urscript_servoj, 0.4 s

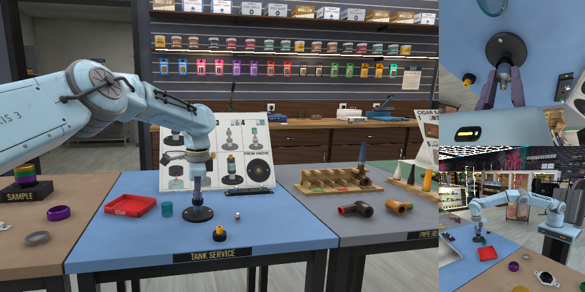R joints 18 72 -34 43 9 86 28, 683 -334 72, 0 1 -100, 100 -7 0, 24. Torso joints 584. Camera -24 -281 348, 97 -16 -20, -16 -99 1
servoj([0.3128, 1.2512, -0.5860, 0.7468, 0.1556, 1.4991, 0.4805])
rq_move(170)
set_torso([0.584])

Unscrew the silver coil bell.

servoj([0.3411, 1.1894, -0.4101, 0.8317, 0.0284, 1.3990, -0.3191])
rq_move(191)
